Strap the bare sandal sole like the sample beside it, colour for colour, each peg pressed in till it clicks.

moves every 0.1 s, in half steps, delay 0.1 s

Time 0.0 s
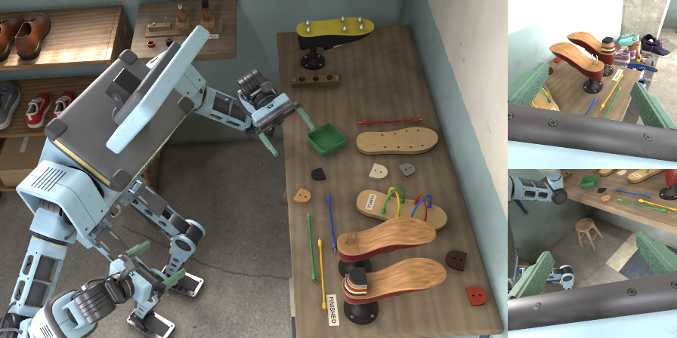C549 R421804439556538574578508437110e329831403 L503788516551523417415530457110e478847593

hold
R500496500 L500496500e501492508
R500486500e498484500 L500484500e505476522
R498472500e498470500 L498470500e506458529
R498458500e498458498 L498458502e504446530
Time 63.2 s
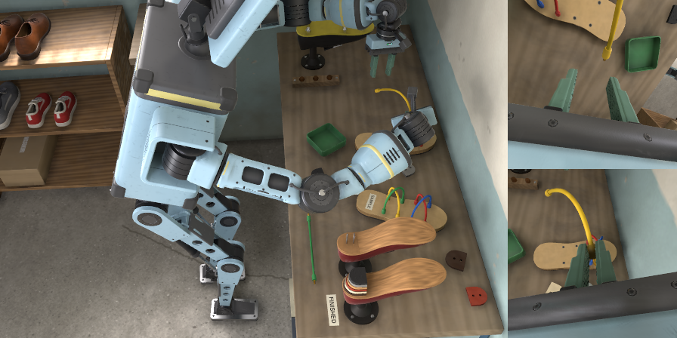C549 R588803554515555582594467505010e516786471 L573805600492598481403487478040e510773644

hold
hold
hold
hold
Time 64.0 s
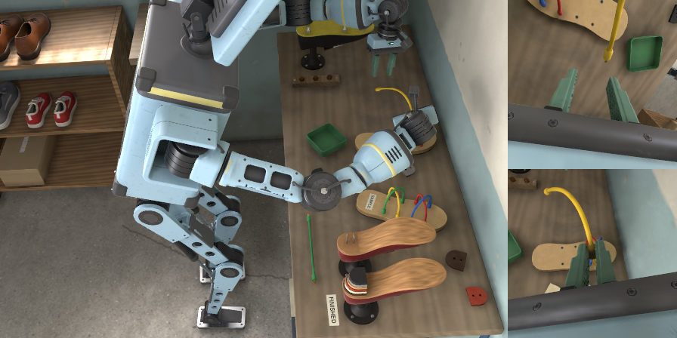C549 R589804555514555582594467505010e516786471 L574805601491598480403487478040e510773644

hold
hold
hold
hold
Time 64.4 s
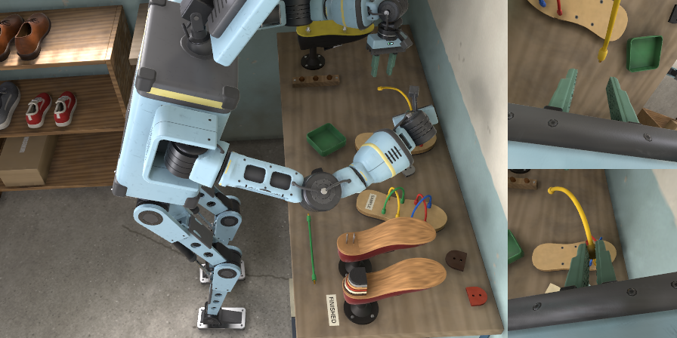C549 R589804555514555582594467505010e516786471 L574805601491598480403487478040e510773644

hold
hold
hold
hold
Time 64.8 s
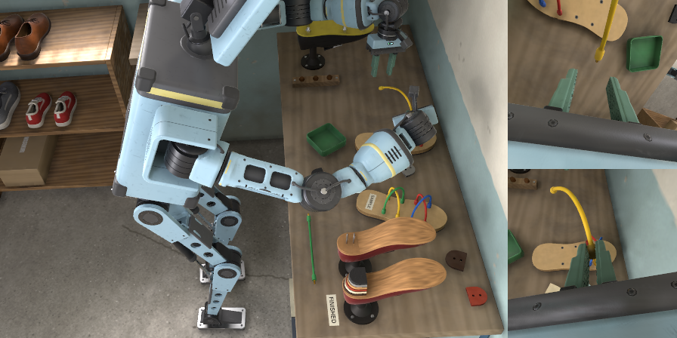C549 R589804555514555582594467505010e516786471 L574805601491598480403487478040e510773644

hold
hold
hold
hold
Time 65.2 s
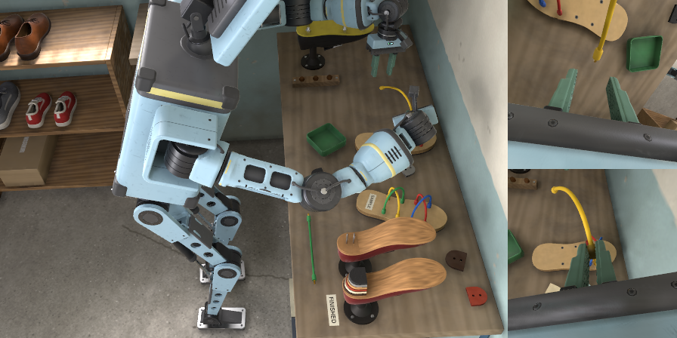C549 R589804555514555582594467505010e516786471 L574805601491598480403487478040e510773644

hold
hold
L501522478496500499500
L502542455494500499500
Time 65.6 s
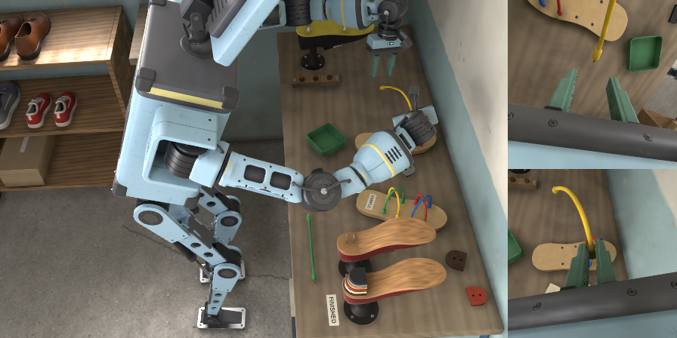C549 R589804555514555582594467505010e516786471 L574805601492598480403487478040e510773644

L502542455496500499500
L502526469496500499500
L500514486
L499506496
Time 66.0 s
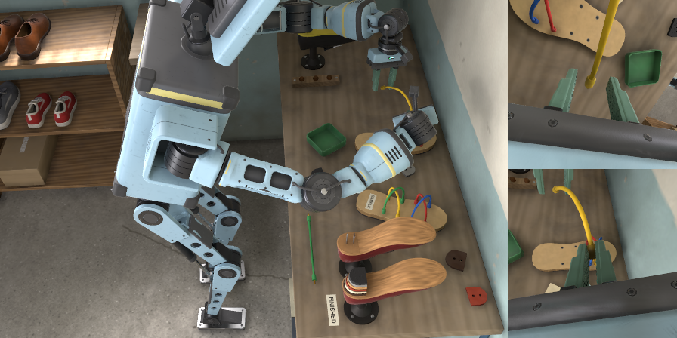C549 R589804555514555582594467505010e516786471 L574813592492597476403487478040e511777641

hold
hold
L504496501
L506492501500502500460
L506494501
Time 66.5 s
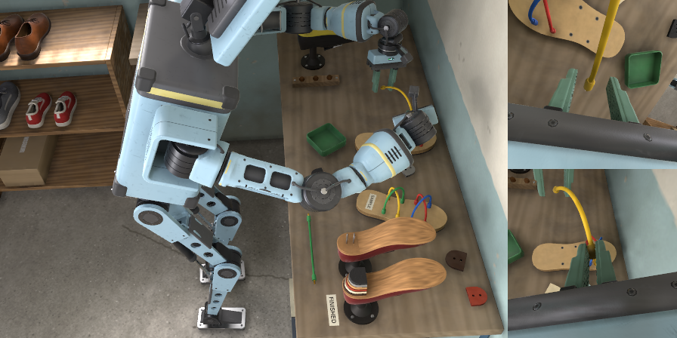C549 R589804555514555582594467505010e516786471 L575813592492597476403487478039e511777640

hold
hold
hold
hold
